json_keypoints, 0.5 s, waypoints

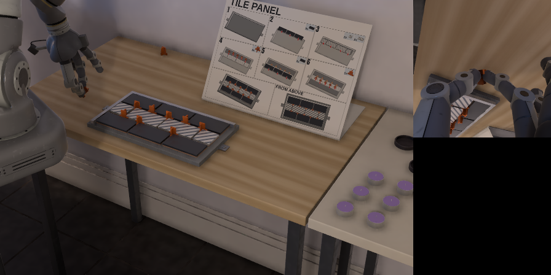R 374 317 58, 16 -11 -98, 66 75 3, 2, tips 0 -14 176, 30 101 173, 0 11 178, -30 101 173. Base. Camera -239 -1129 906, 49 67 -56, 80 -60 -2
{"arm": {"points": [354.8, 329.9, 176.0, 366.6, 308.8, 58.0, 381.0, 325.1, 58.6], "thumb": [0.0, -14.5, 176.1], "index": [30.3, 101.1, 173.2], "middle": [0.0, 10.5, 178.3], "ring": [-30.3, 101.2, 173.3]}, "base": [0.0, 0.0, 0.000]}

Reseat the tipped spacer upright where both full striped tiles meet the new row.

{"arm": {"points": [301.4, 377.6, 135.9, 356.5, 320.1, 45.6, 369.5, 335.4, 46.0], "thumb": [0.0, -10.0, 174.5], "index": [30.3, 100.4, 173.3], "middle": [0.0, 2.1, 175.1], "ring": [-30.3, 100.6, 173.3]}, "base": [0.1, 0.0, 0.000]}
